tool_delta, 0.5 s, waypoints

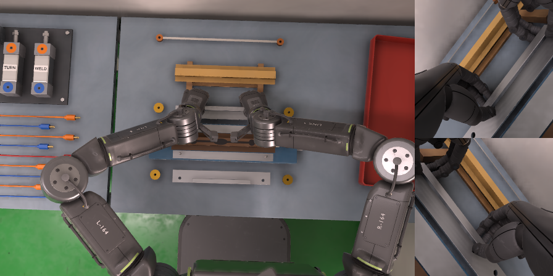R 106 1222 213, 2 100 -7, -23 7 97, 9, tips 13 31 104, 20 55 105, 5 51 105, -8 35 48, -18 34 44. L -25 1221 218, -2 100 -7, -30 -7 -95, 9, tips 12 -30 105, 19 -54 105, 5 -49 106, -8 -35 47, -18 -35 43. Base. Camera 1240, 0 99 11, 100 0 0

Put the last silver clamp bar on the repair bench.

R500500502500500500510t500494500i500505500m501504500r500499500l500500500 L501500503500500500510t500506500i500495500m500494500r500501503l500502502 B500500500
